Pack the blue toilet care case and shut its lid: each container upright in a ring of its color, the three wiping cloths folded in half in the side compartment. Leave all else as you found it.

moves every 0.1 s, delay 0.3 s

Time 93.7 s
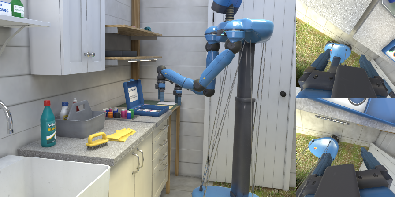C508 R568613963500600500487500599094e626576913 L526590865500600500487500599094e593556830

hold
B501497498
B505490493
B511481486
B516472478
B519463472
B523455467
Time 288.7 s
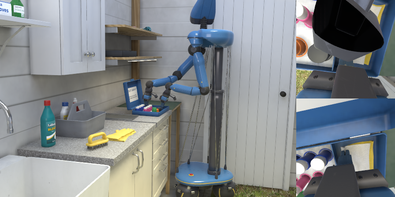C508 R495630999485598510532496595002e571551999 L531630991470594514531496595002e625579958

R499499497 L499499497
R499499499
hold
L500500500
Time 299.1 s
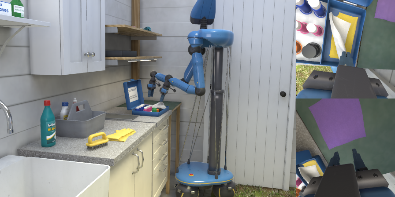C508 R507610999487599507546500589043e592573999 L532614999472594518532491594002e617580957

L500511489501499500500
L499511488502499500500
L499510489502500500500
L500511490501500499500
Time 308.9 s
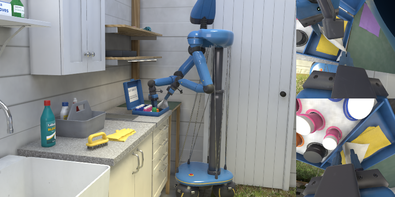C508 R517627995515598509446500584030e574553999 L543607999451579536519470593002e631573940

hold
hold
hold
hold
R500500500500500500492
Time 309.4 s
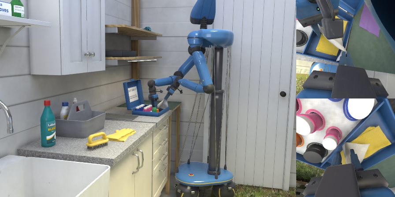C508 R517627995515598509446500584028e574553999 L543607999451579536519470593002e631573939

hold
R500499500500500500494
hold
R500500500500500500497
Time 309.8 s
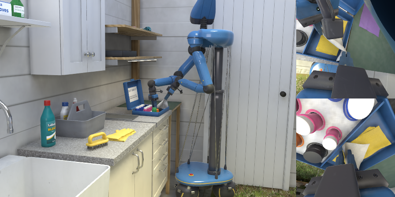C508 R517627995515598509446500584008e574553999 L543607999451579536519470593002e631573940

hold
hold
hold
R501499500500500500497
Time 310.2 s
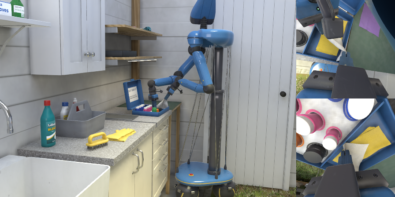C508 R517627995515598509446500584002e574553999 L543607999451579536519470593002e631573940

hold
R500500500
hold
hold
R500498500500500501500
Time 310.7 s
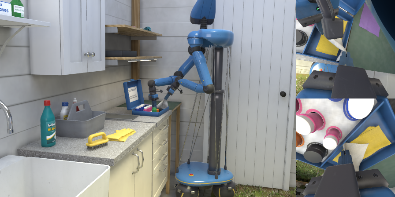C508 R517627995515598509446500584002e574553999 L543607999451579536519470593002e631573940

R500496500 L500499500500499500500
R499494499499500502500 L501498500
R497491498 L501497500
R496488499499501502500 L500497500
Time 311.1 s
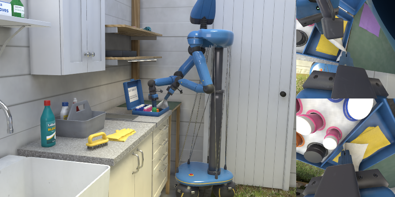C508 R517626995514599509446500584002e575554999 L543607999451579535519470594002e631573939

R495486500499502502500 L500497500
R493485502498505503500 L500497500499500500500
R491483504498507503500 L499496500
R490483506499509504500 L499496499499501500500
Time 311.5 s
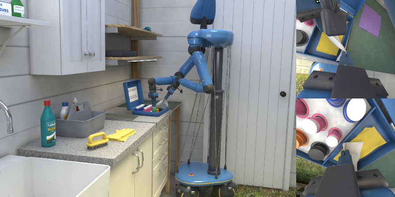C508 R515621995511599507447500585002e576555999 L543606999451579535519470594002e630573939

R489482509499511504500 L499496498498502499500
R489482511499512504500 L498496498497502498500
R489483512499513504500 L497496498496502498500
R489484513499515505500 L496496498495502498500
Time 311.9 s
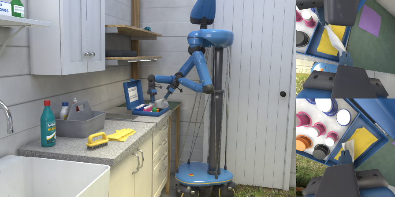C508 R511613998505600504459499591002e576557999 L542605999452581534520472594002e630574941

R489484514500515505500 L496496497495503498500
R491486515500515504500 L496497497495503498500
R492489516500515504500 L496498497495503497500
R494493516501515505500 L496498497494503497500
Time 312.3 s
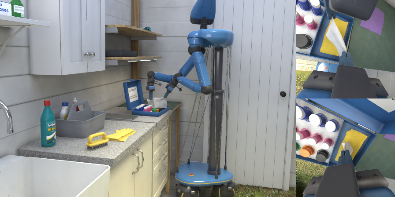C508 R506605999498600502483498598002e577558999 L540603999456585530524479595002e627576945

R495495516501515505500 L496499496494503498500
R496497515501515504500 L496499496494503498500
R497499514501514503500 L496499497495502498500
R498499512501512503500 L496500497495502498500
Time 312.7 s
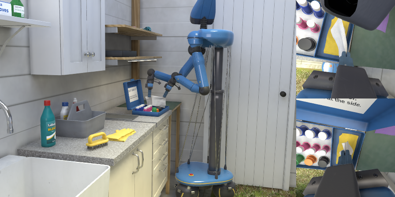C508 R503602999492600504503497600002e578561999 L539602999460588525527485595002e622578949

R499500511501511503500 L496500497495502498500
R500500509501510503500 L497500498496502498500
R500500507501508502500 L498500499497502499500
R500500505501505501500 L499500499498501500500
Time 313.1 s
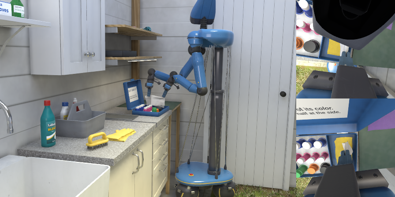C508 R503602999489599507523496597002e580563999 L537602999463591519530492595002e618579953

R500500503501503501500 L499500499498500500500
R500499502
hold
hold
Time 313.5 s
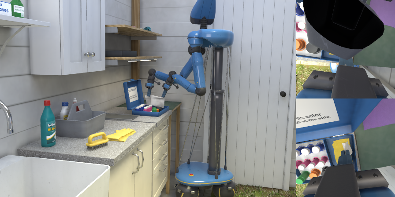C508 R503602999487599509531495595002e580564999 L536602999464592516531495595002e616580954

hold
hold
R499502494499501501500 L499500494500501501500
R498504487499501502500 L498501488499501502500
R497505483499500503500 L497503483499500503500
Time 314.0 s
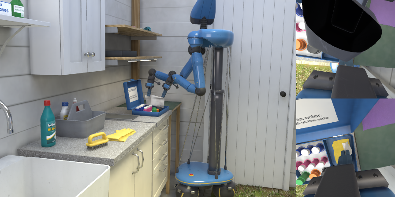C508 R503602999487599510531495595002e581564999 L536602999464592516531495595002e616580954

R496506481498500504500 L496504481498500503500
R496507481498500504500 L496504480498500503500
R496508481498500503500 L495504481498500503500
R495508482498500502500 L495504482
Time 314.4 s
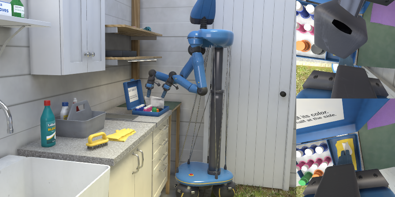C508 R501605999483598508532498595002e581563999 L534603999461591515532498595002e621579953

R495506484499500502500 L496504483498500502500
R496504485499500502500 L496504486
R497503487 L496504488499500502500
R497503491499500501500 L497503490
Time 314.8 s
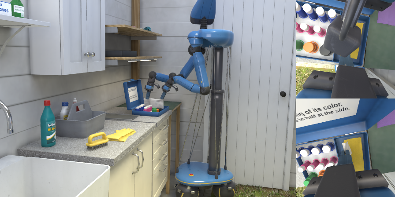C508 R499608999479598506532501595002e580561999 L532605993458590514532501595002e626578954

R497502493 L498502493
R499501496499500500500 L499500497499500500500
L499499499
hold
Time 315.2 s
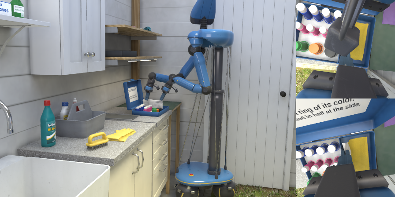C508 R497609999478597505532502595002e578559999 L531607989456589513532502595002e629577956

L500500500
hold
hold
hold
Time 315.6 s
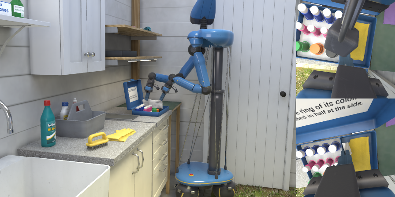C508 R497610999478597504532503595002e578559999 L530607988457589512532503595002e628577956

hold
hold
hold
hold
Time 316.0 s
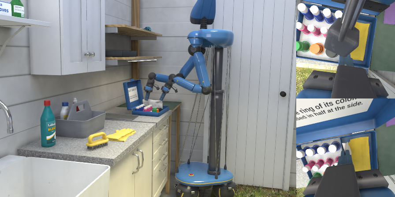C508 R497610999478597504532503595002e578559999 L530607988457589512532503595002e628577956

R499500496 L499500496
R497500493499500501500 L498501493499499501500
R498501495498500501500 L499503494498499501500
R500504498497500501500 L500504498497500501500
R501507503 L501507503497500501500
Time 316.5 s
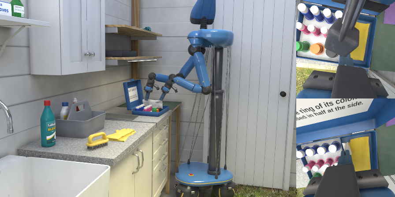C508 R497610998478597504532503595002e578558999 L530607987456589512532503595002e629577956

R502508508498500501500 L502509508497500501500
R503508512498500501500 L504509511
R504509514498500501500 L505509514499500500500
R505510515498501501500 L505510515498500500500
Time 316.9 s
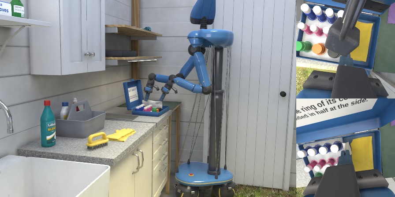C508 R497612998476597501532506595002e579560999 L530610987455589508531507595002e629577954

R506511516498501500500 L505510516
R505511516498500500500 L505511516499501501500
R504511516 L505512516499501501500
R505511515499500501500 L505512515498500500500
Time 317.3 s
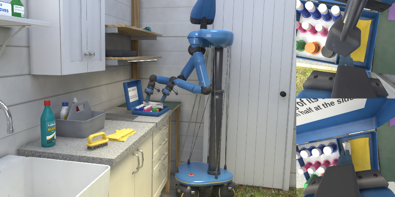C508 R499616999475597498532510594002e584565999 L532614993454589506531510594002e626577950

R505511514498500501500 L504510514
R504511513 L504510513499500501500
R504511512 L504510512
R504510511 L504510511499500500500
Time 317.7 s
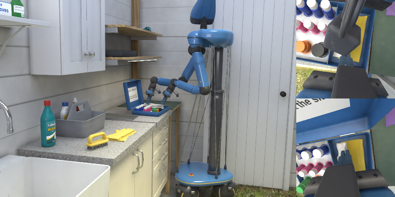C508 R501621999474597496532512594002e588569999 L534619999454589504531512594002e622578948

R504509510499500500500 L504509510
R502508509 L503508509
R502508508 L502507508
R502506506 L502506506
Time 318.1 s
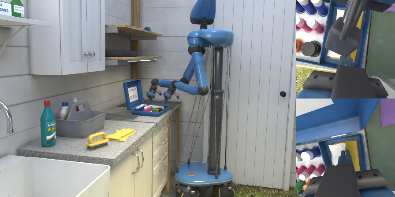C508 R503626999474597495532513594002e591571999 L536624999453588503531514594002e619578947

R502504504 L502505504
R501502502
hold
hold
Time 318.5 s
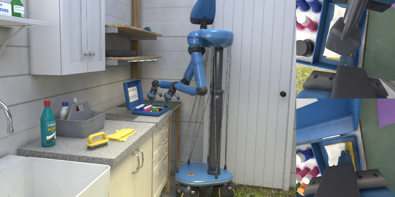C508 R504629999474596494532514594002e593572999 L537627999453588503531514594002e617579947

R500500500500500500524 L500500500500500500524
hold
hold
hold
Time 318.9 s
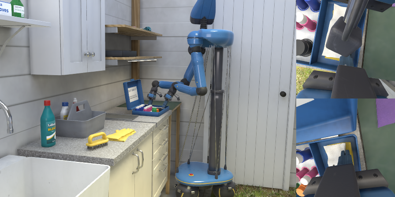C508 R504630999474596494532514594002e593573999 L537627999453588503531514594002e617579947

hold
hold
R500499500
R500498499 L500498500
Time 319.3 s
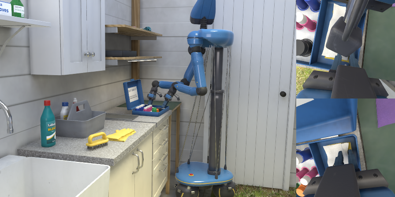C508 R504630999474596494532514594026e593573999 L537627999453588503531514594026e617579947

R500497499500500500506 L500497500500500500506
R500495500 L500495500
R500494501500500500510 L500494500500500500510
R501491502 L501491501
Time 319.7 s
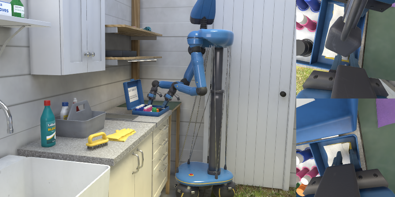C508 R504629999474596494532514594026e593572999 L537627999453588503531514594026e617579947

R501487502500500500505 L501487502500500500514
R501482503 L501482503
R501478503500500500503 L501477504500500500503
R501478503 L500477504
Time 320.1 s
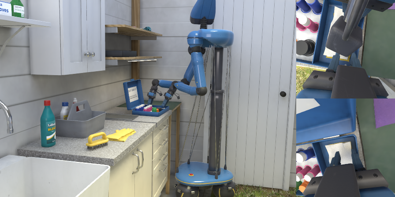C508 R504625999474596494532514594040e593573999 L538623999453588503531514594040e617579947

R501480503 L500480503
R501484503 L501485502
R500489502 L501490501
L500495500
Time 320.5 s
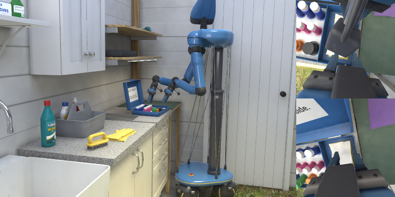C508 R504615999474596494531514594043e593573999 L538613999453588503531514594043e615579949

R500499500
hold
hold
R501499505500504500500 L501500501500502499500
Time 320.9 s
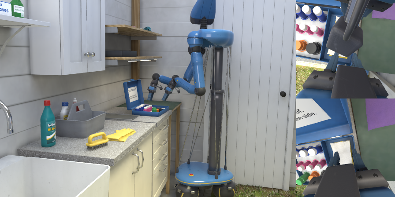C508 R504613999474596494532514594043e593572999 L538611999453588503531514594043e614580950

R501499512500508499500 L501500502500505499500
R502499517501511498500 L501500503500507498500
R502499520501513497500 L501500503499507497500
R503499522500514497500 L502500503499508497500
R502499524500515497500 L502501503500509497500
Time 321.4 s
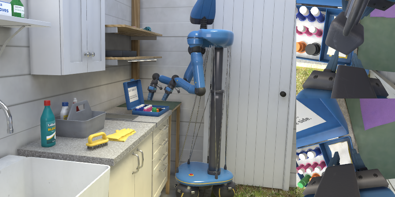C508 R505612999475597498542513590043e593573999 L538611999455589506538513592043e615579950

R503499524501516497500 L502501503500509497500
R502498524501516497500 L502501503499509497500
R501500523500516497500 L502501503499509497500
R499501522500516497500 L502501503500509497500
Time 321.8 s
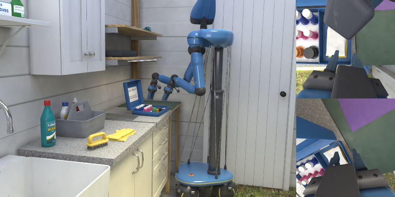C508 R506612999480598503562510578043e593573999 L539611999460591510550512586043e615580951

R497503521499515497500 L502501503500509496500
R496504521499515498500 L502500503499509496500
R495504520499515498500 L502500504499509497500
R494504519498516498500 L501501504499509498500
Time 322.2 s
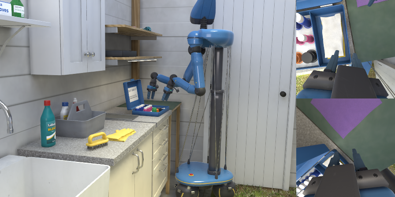C508 R506612999485599506579508560043e591572999 L540611999467593515562510578043e615580953

R494504519498516498500 L501502503499509498500
R494504520499515498500 L501501503499509498500
R494504520499515498500 L500501505499510498500
R494505519498515498500 L500501505499510498500
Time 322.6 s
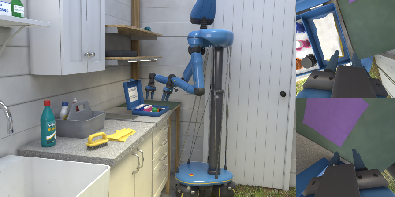C508 R504615999490599507592506539043e587571999 L540612999473595517573508568043e613580955

R494505519498516498500 L500502504498509498500
R494505519498516498500 L500502504498509499500
R494508517498515498500 L500501505499509499500
R493510514498515499500 L500501504499509498500
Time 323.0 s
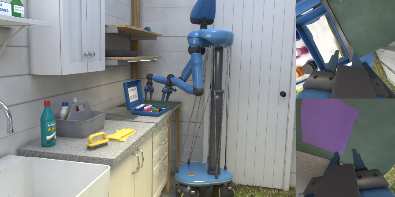C508 R501617999495600506599504516043e583569999 L541613999478596519582508556043e611581957

R491512512498516499500 L500502504498509498500
R491514510498515499500 L500502504498509498500
R491513509498514500500 L500501504499510498500
R492512508498513500500 L500501504499510498500
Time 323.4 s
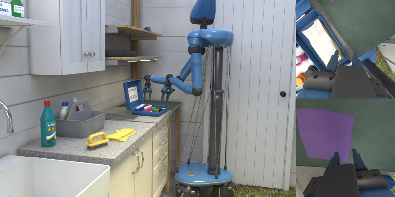C508 R498622999499600503600501492043e579566999 L541614999483597519590507544043e608581959

R494509507499510500500 L501501505498509498500
R497507505499507500500 L500501505498509499500
R498509502 L500502504499509499500
R500512500 L500502503499509498500
